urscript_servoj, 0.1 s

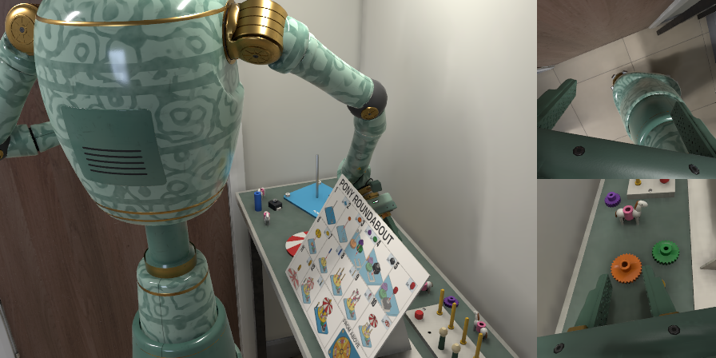R joints 44 46 -109 59 95 -92 18, 200 -523 65, -56 -52 -65, -69 73 1, 36. L joints -11 37 -37 130 46 -105 -104, 236 198 177, 21 -3 -98, -12 -99 0, 110. Torso joints 554. Base. Camera -1016 -500 866, 86 21 -46, 22 -98 -4
servoj([0.7676, 0.7952, -1.9043, 1.0334, 1.6551, -1.6098, 0.3175]) # right
rq_move(172) # right
servoj([-0.1913, 0.6472, -0.6409, 2.2715, 0.7982, -1.8405, -1.8198]) # left
rq_move(0) # left
set_torso([0.554])
set_base([0.000, 0.000, 0.0000])

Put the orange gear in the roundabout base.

servoj([0.7493, 0.7888, -1.8951, 0.9920, 1.6522, -1.5792, 0.2930]) # right
set_base([0.000, 0.000, 0.0001])
